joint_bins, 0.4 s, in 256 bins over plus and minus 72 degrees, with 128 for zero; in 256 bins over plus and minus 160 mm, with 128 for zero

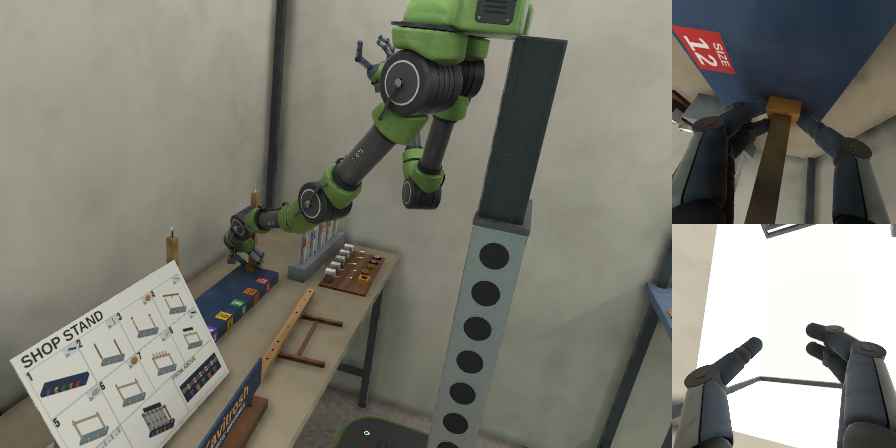R joints 58 9 136 103 -67 -80, 372 -364 762, 22 60 77, -97 6 23, 48, tips 0 -33 145, 12 32 146, -12 32 146. L joints -24 31 39 17 -27 -153, 612 -117 55, -10 -53 -84, 99 1 -13, 27, tips 0 22 145, 12 -24 146, -12 -20 146. Torso joints 692. Base. Camera -117 1211 794, 30 -88 -36, -93 -36 10

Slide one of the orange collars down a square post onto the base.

128 128 128 128 128 128 97 128 128 128 128 128 128 128 128 128 128 128 128 128 128 128 58 128 134 129 128 119 131 128 125 128 128 128 128 128
